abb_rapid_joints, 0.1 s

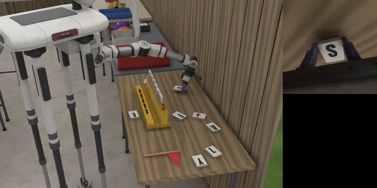R joints -1 86 113 45 81 84 19, 850 -185 35, -11 21 -97, -89 -46 0, 55. Torso joints 678. Base. Camera -595 -1489 1120, 54 67 -51, 77 -63 -2
MoveAbsJ [-1.1,85.9,112.7,45.0,81.1,84.3,19.4], vmax, fine, tool0;
g_MoveTo 54.9;
Set_torso [678.3];
Set_base [0.0,0.0,0.0];

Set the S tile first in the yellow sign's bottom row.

MoveAbsJ [-2.8,87.7,112.4,48.7,80.8,85.2,17.9], vmax, fine, tool0;
g_MoveTo 44.9;
Set_base [-0.1,0.1,0.0];
